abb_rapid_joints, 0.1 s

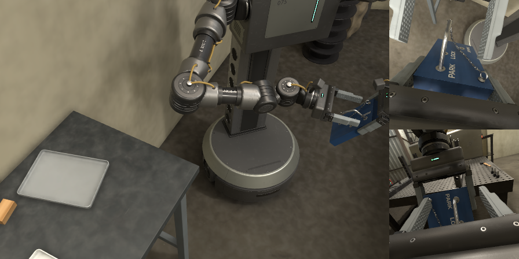R joints 79 39 -97 123 13 -30 -105, 563 -4 238, 60 80 -3, 80 -60 -1, 88. L joints 114 8 -115 70 -61 53 -146, 566 38 197, -28 -36 -89, -80 60 1, 100. Torso joints 701. Camera 1132 -673 1047, -61 18 -77, 29 96 0
T_ROB_R: MoveAbsJ [79.0,38.7,-96.7,122.8,13.1,-30.1,-105.0], vmax, fine, tool0;
T_ROB_R: g_MoveTo 88.2;
T_ROB_L: MoveAbsJ [113.5,7.9,-115.1,69.8,-61.4,53.2,-145.9], vmax, fine, tool0;
T_ROB_L: g_MoveTo 100.0;
Set_torso [700.8];

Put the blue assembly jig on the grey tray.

T_ROB_R: MoveAbsJ [79.0,38.8,-96.7,123.0,13.2,-30.3,-105.0], vmax, fine, tool0;
T_ROB_R: g_MoveTo 110.0;
T_ROB_L: MoveAbsJ [113.7,8.2,-114.8,69.9,-61.4,53.7,-145.8], vmax, fine, tool0;
T_ROB_L: g_MoveTo 89.8;
